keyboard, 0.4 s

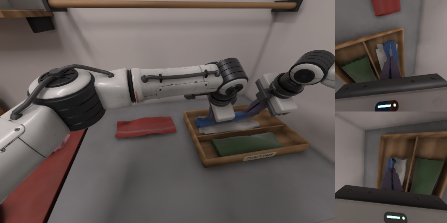R 336 327 434, 3 87 50, 14 49 -86, 4. L 175 329 407, 17 84 52, -13 -50 86, 3. Base. Camera 411, 0 60 80, 100 0 0

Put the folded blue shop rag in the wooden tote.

R> d2 f16 s13 i2 L> d2 f15 s13 i1 q1 j2 z2
